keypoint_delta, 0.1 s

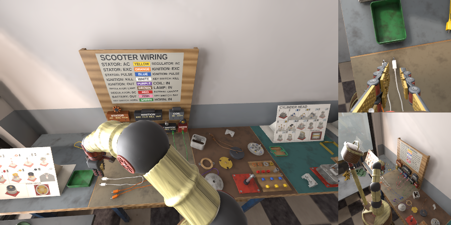R -389 750 359, -20 98 2, 7 0 100, 23. Base. Camera 863, 0 65 76, 100 -1 0

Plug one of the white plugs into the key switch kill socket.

R501503501499501499499501499 B500500500
